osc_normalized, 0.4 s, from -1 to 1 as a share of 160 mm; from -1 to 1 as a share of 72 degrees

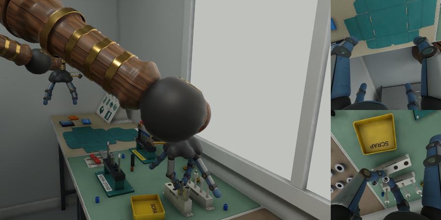R 529 -485 93, 0 0 -100, 97 -24 0, 14, tips 0 -17 179, 141 0 162, 0 17 179, -145 0 159. L 823 446 240, 0 0 -100, 0 -100 0, 195, tips 0 110 179, 110 0 179, 0 -110 179, -110 0 179. Camera -232 -817 520, 87 46 -20, 47 -88 4

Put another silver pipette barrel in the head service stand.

[0.004, 0.100, 0.459, 0.000, 0.000, 0.000, 1.00, 0.000, 0.025, -0.012, -0.064, 0.000, 0.056, 0.000, -0.035, -0.018, 0.058, 0.000, 0.044, 0.002, -0.001, -0.001, 0.000, 0.000, 0.000, -1.00, 0.000, 0.000, 0.000, 0.000, 0.000, 0.000, 0.000, 0.000, 0.000, 0.000, 0.000, 0.000]
